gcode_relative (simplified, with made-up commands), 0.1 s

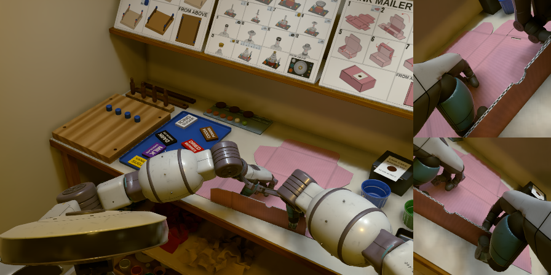R 814 -137 862, 1 0 -100, 100 5 1, 0, tips 25 45 133, 28 69 133, 8 56 79. L 874 17 820, 2 -1 -100, -95 32 -2, 28, tips 24 -27 132, 24 -97 133, 8 -54 93. Base. Camera -166 -419 1852, 70 42 -57, 52 -86 0

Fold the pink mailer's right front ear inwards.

T1 M100 (index) 1.1 -1.5 -0.8
T2 G91 G1 X0.0 Y0.0 Z0.0 A0.0 B0.0 C0.0 S25.9
T2 M100 (index) 0.0 0.9 -0.1
